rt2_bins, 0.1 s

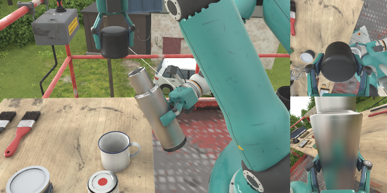R 379 167 120, 10 96 -25, 88 -20 -42, 72. L 505 198 320, 0 0 -100, -54 -84 0, 72. Camera 1 594 562, 59 -60 -54, -71 -70 -1

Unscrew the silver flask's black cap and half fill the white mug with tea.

0 121 128 126 123 137 136 88 128 128 128 128 128 128 89
